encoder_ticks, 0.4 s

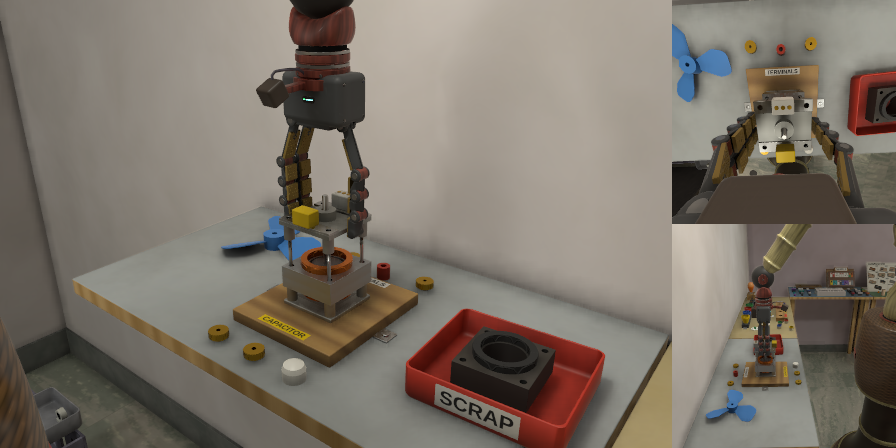R joints -17 21 37 86 0 35 3, 578 165 143, 0 0 -100, 23 -97 0, 83. Torso joints 313. Camera 171 -415 422, 54 75 -38, 80 -59 -1
1859,2289,2469,3030,2049,2452,2086,83,313

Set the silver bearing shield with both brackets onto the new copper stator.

1859,2300,2475,3025,2049,2440,2086,70,313
